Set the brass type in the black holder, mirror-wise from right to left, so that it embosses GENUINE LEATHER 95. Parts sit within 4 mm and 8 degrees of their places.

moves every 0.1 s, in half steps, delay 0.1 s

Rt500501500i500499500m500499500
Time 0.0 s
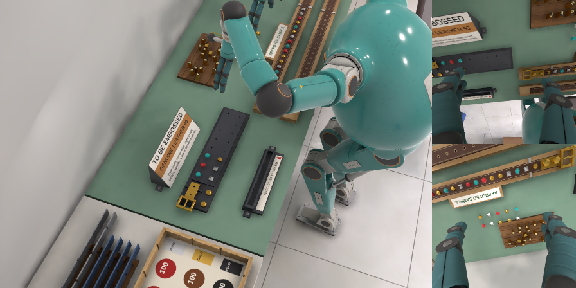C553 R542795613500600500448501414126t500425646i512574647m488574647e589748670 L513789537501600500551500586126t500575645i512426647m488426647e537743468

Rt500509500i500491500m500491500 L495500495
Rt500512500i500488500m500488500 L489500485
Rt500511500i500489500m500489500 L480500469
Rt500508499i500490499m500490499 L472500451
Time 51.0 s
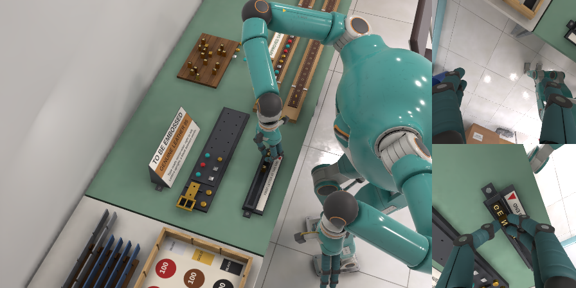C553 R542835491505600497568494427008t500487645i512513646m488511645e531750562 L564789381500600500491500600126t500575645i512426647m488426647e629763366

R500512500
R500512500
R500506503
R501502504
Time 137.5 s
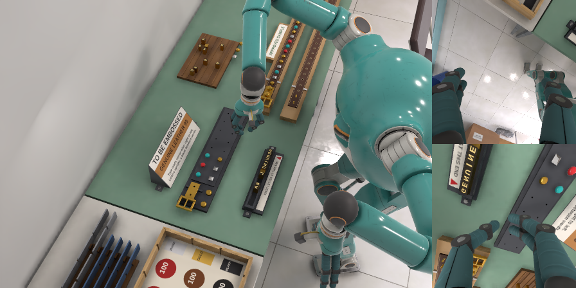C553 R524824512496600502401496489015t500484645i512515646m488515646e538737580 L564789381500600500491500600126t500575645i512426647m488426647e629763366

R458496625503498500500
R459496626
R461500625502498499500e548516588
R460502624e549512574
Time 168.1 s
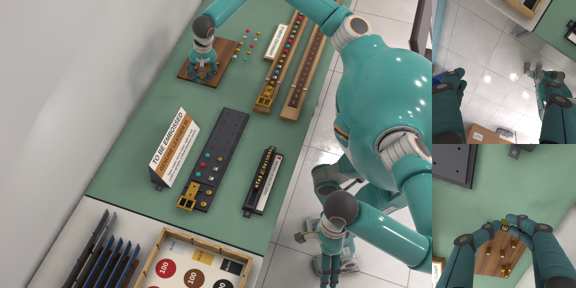C553 R491822557496600503400496499008t500487645i512511646m488514647e545748607 L564789381500600500491500600126t500575645i512426647m488426647e629763366

R546494385499496498500e472484444
R546496385499496498500e474482440
R546498385497496500500e473486433
R547500384
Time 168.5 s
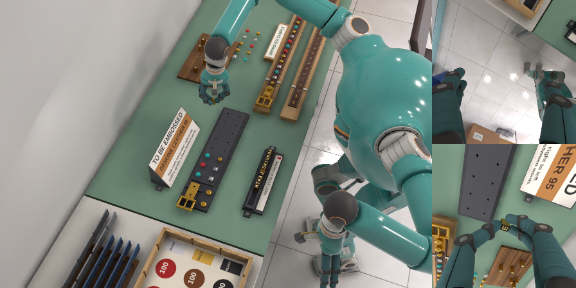C553 R500821535497600502400497497008t500487645i512511646m488514647e541746597 L564789381500600500491500600126t500575645i512426647m488426647e629763366

R547502384500496500500
R547502384500496500500
R546504385499496498500e482496407
R546506385499496498500e488496401
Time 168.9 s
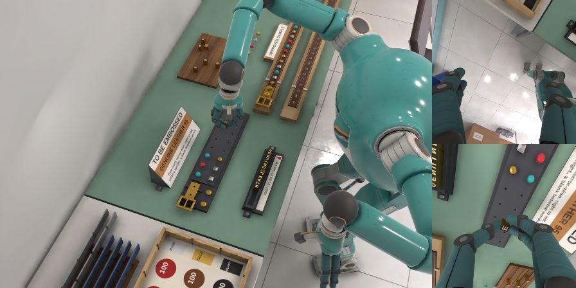C553 R512822506497600502400497493008t500487645i512511646m488514647e534744574 L564789381500600500491500600126t500575645i512426647m488426647e629763366

R546508385e494500399
R547510387498496501500
R547512387
R547514384
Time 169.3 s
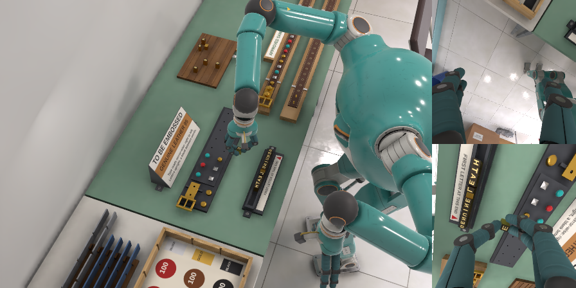C553 R521824484496600502400497491008t500487645i512511646m488514647e533745557 L564789381500600500491500600126t500575645i512426647m488426647e629763366

R545514388499498498500e519520395
R538516407e524514412
R528516432498498501500e520516435
R518518457498498501500e511520458
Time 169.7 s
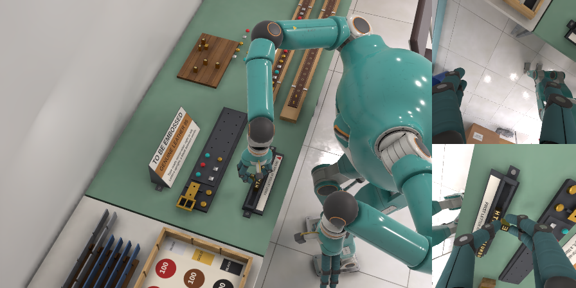C553 R530828460497600502401497490008t500487645i512511646m488514647e538750531 L564789381500600500491500600126t500575645i512426647m488426647e629763366

R508518479e504516478
R502516493e502506493
R500508497e502500496
R500504500e499504498
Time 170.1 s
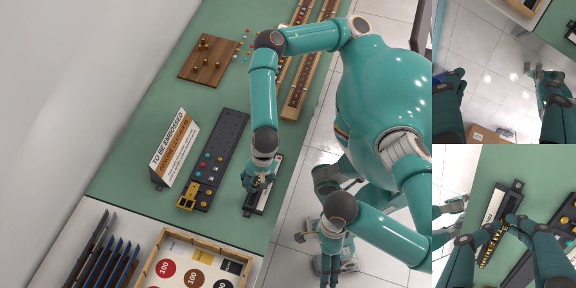C553 R532831458496600502401497489008t500487645i512511646m488514647e539752528 L564789381500600500491500600126t500575645i512426647m488426647e629763366

hold
hold
hold
hold
R500508503500500506500
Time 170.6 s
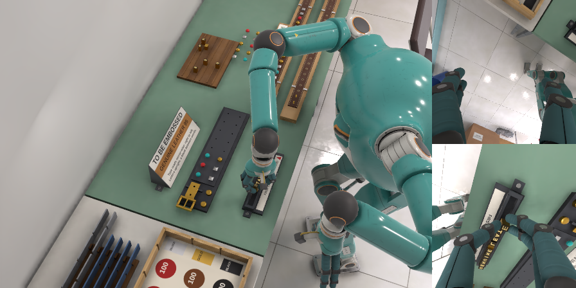C553 R532831457496600501401496489008t500487645i512511646m488514647e539752528 L564789381500600500491500600126t500575645i512426647m488426647e629763366

R501518504499500508500
R501518502498500507500
R500514500
R500512500501500502500
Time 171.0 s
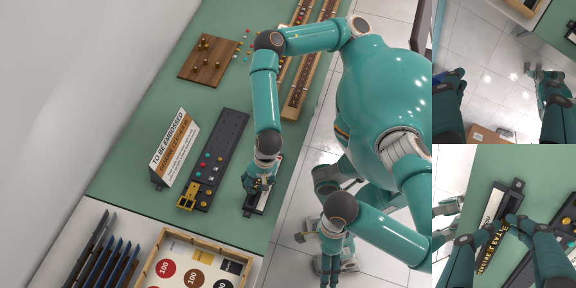C553 R532834458492600501401492489008t500487645i512511646m488514647e539752528 L564789381500600500491500600126t500575645i512426647m488426647e629763366

R500512500
R500512500
R501512502
R501508504
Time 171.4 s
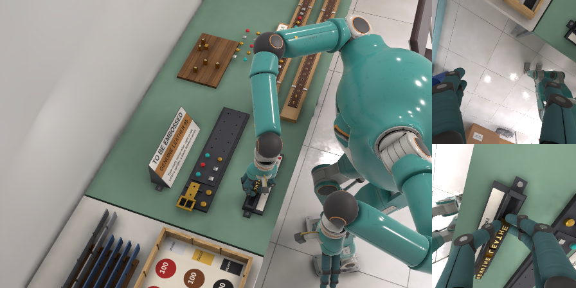C553 R532837458491600501401491489008t500487645i512511646m488514647e539754528 L564789381500600500491500600126t500575645i512426647m488426647e629763366

R501502504
R501500504
R502500506
hold
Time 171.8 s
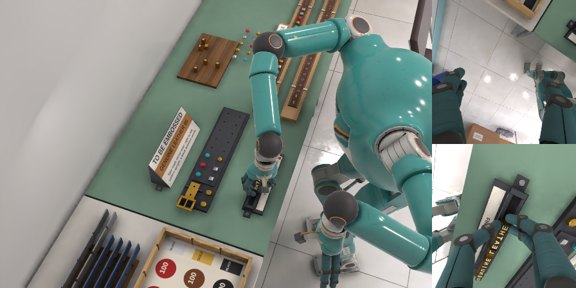C553 R532838459491600501401491489008t500487645i512511646m488514647e538754529 L564789381500600500491500600126t500575645i512426647m488426647e629763366

hold
hold
Rm500495498
R498500501t500501500m500498499
Rt500501500m500500501
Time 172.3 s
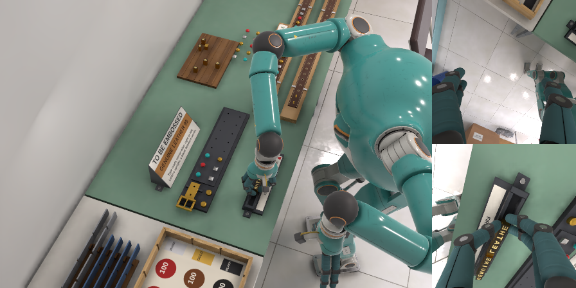C553 R532838459491600501401491489008t500487645i512511646m488514647e538754529 L564789381500600500491500600126t500575645i512426647m488426647e629763366

Rt500498500i500502500m500502500
Rt500497500i500503500m500503500
Rt500496500i500504500m500503499
hold
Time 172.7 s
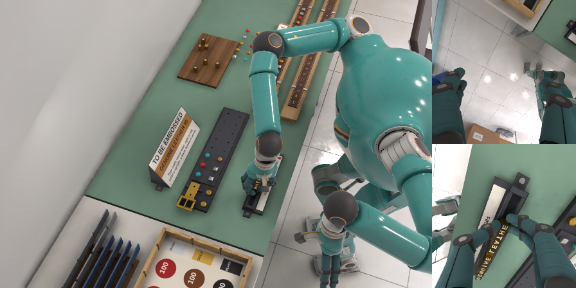C553 R532838460491600501401491489013t500484645i512513645m488516647e538754529 L564789381500600500491500600126t500575645i512426647m488426647e629763366

Rm500501500
Ri500502501
hold
R497498500t500499500i500502501
R497494500
R500486500
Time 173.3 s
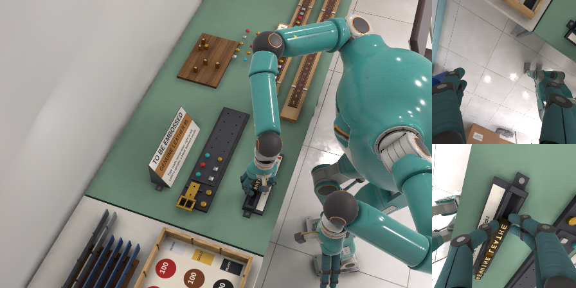C553 R532837460491600501401491489017t500482646i512516646m488517647e538754529 L564789381500600500491500600126t500575645i512426647m488426647e629763366

R500474503
R498460507e504472510
R493456528e498464531
R483464560e486468560
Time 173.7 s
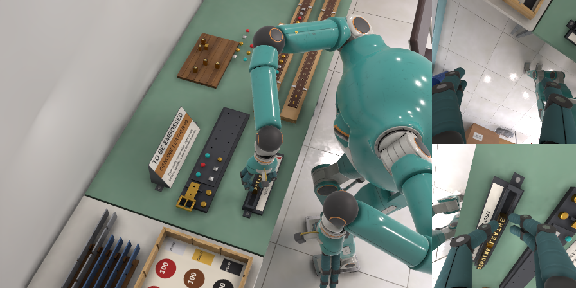C553 R531831461491600501401491489018t500482646i512516646m488517647e538750530 L564789381500600500491500600126t500575645i512426647m488426647e629763366

R476476591499502498500e480470587
R470484611
R470486623
R469488626502500499500
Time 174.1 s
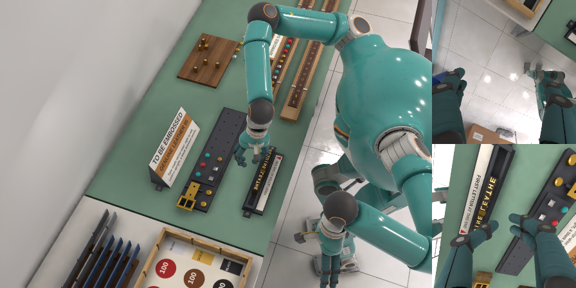C553 R525825485492600500401492490018t500482646i512516646m488517647e534743556 L564789381500600500491500600126t500575645i512426647m488426647e629763366

R468490624503502497500e504488614
R468494624e514490613
R468494624502502499500e521496615
R468494627e528502611
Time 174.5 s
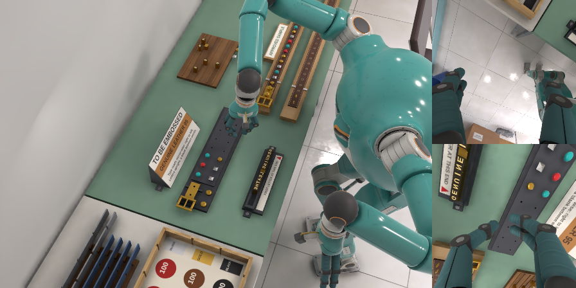C553 R518823513493600501401493491018t500482646i512516646m488517647e537741582 L564789381500600500491500600126t500575645i512426647m488426647e629763366

R469494626502502499500e536506607
R469498626e542510602
R468498624502502499500e547510592
R468500624e550512584
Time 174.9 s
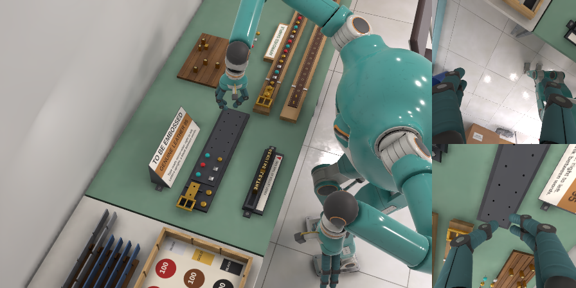C553 R512822537494600501401494492018t500482646i512516646m488517647e543742599 L564789381500600500491500600126t500575645i512426647m488426647e629763366

R469502626502502499500e552514577
R468502627502502499500e551514567
R469504626
R469506626502502499500
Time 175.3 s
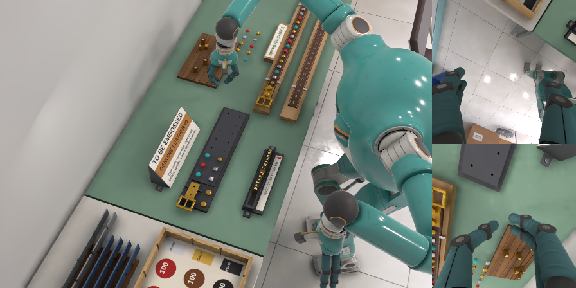C553 R505823564495600501400495494018t500482646i512516646m488517647e555745617 L564789381500600500491500600126t500575645i512426647m488426647e629763366

R469508626
R470508623
R470508623502502499500e528508523
R471510624
